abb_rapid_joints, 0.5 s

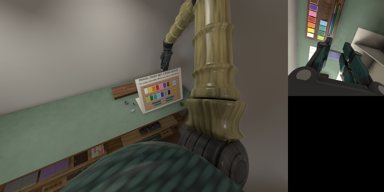R joints 137 31 -19 82 -10 -49 71, 724 -685 196, -2 1 -100, -98 18 2, 29. Torso joints 659. Base. Head -33 48. Camera 116 -44 727, 56 -37 -74, -55 -83 0
MoveAbsJ [136.6,30.8,-19.4,81.5,-9.6,-49.0,71.4], vmax, fine, tool0;
g_MoveTo 29.2;
Set_torso [659.4];
Set_base [0.0,0.0,0.0];
Set_head [-33.5,47.6];

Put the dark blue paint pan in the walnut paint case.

MoveAbsJ [120.2,36.6,-12.9,64.4,-7.7,-50.2,67.1], vmax, fine, tool0;
g_MoveTo 21.5;
